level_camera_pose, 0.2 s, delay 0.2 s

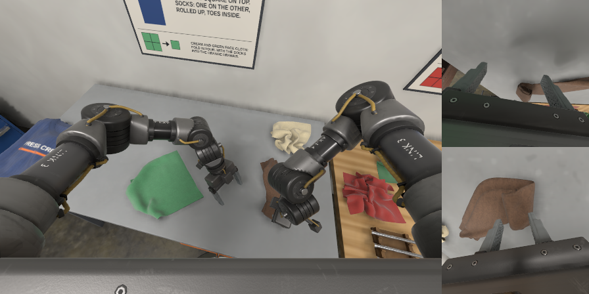R 205 670 207, 5 96 26, -41 25 -87, 47. L 37 683 277, 38 87 -33, 67 -1 74, 100. Base. Head 0 54. Camera 1561, 0 81 58, 100 0 0
R551667302505596526459525413047 L509671319538587467567499574100 B500500500 E500500

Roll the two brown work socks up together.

R551671300506597523456523413047 L509671319538586467567499574100
